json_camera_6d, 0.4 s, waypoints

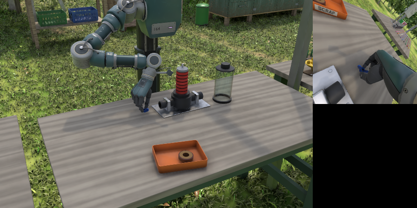R -58 22 1449, 1 88 47, -56 39 -73, 5, tips 15 31 123, 16 60 124, 7 44 68, -10 40 60, -21 40 54. Base. Camera 738, -1 -88 -47
{"arm": {"position": [-0.058, 0.022, 1.449], "rotation": [0.832, 0.256, -0.492, -0.555, 0.394, -0.733], "gripper": 0.005, "thumb": [0.015, 0.031, 0.123], "index": [0.016, 0.060, 0.124], "middle": [0.007, 0.044, 0.068], "ring": [-0.010, 0.040, 0.060], "little": [-0.021, 0.040, 0.054]}, "base": [0.000, 0.000, 0.000]}

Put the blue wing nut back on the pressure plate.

{"arm": {"position": [-0.026, -0.046, 1.431], "rotation": [0.886, 0.211, -0.413, -0.463, 0.420, -0.780], "gripper": 0.000, "thumb": [0.015, 0.034, 0.123], "index": [0.016, 0.058, 0.124], "middle": [0.007, 0.045, 0.064], "ring": [-0.010, 0.041, 0.057], "little": [-0.021, 0.041, 0.052]}, "base": [0.000, 0.000, 0.000]}
